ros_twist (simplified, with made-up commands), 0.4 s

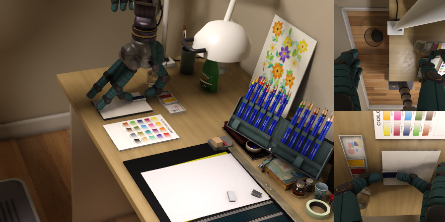R 688 -37 19, -3 1 -100, -100 0 3, 48, tips 0 -39 208, 37 160 211, 0 37 211, -37 164 206. L 782 247 205, 0 0 -100, 0 -100 0, 202, tips 0 120 232, 37 -117 234, 0 -117 234, -37 -117 234. Camera -16 -1586 1030, 40 75 -53, 90 -43 7

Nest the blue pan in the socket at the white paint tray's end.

right_twist: {linear: {x: 0.000, y: 0.000, z: 0.000}, angular: {x: 0.00, y: 0.00, z: 0.00}}
right_gripper: {position: 0.034}
right_thumb: {thumb_x: 0.000, thumb_y: 0.011, thumb_z: 0.000}
right_index: {index_x: 0.000, index_y: -0.005, index_z: 0.005}
right_middle: {middle_x: 0.000, middle_y: -0.015, middle_z: -0.001}
right_ring: {ring_x: 0.000, ring_y: 0.000, ring_z: 0.000}
left_twist: {linear: {x: 0.000, y: 0.000, z: 0.000}, angular: {x: 0.00, y: 0.00, z: 0.00}}
left_gripper: {position: 0.202}
left_thumb: {thumb_x: 0.000, thumb_y: 0.000, thumb_z: 0.000}
left_index: {index_x: 0.000, index_y: 0.000, index_z: 0.000}
left_middle: {middle_x: 0.000, middle_y: 0.000, middle_z: 0.000}
left_ring: {ring_x: 0.000, ring_y: 0.000, ring_z: 0.000}
